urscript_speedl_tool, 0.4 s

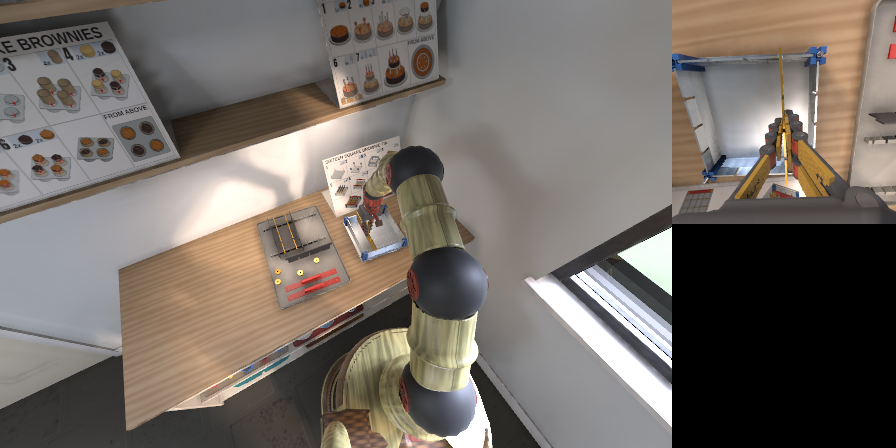R 144 969 625, 0 100 0, -93 0 -36, 2. Base. Camera 1866, 0 83 56, 100 0 0

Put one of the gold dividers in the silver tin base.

speedl(in_tool([-0.001, -0.001, 0.025, 0.00, 0.00, 0.00]), a=5)
rq_move(255)
set_base([0.000, 0.000, 0.000])
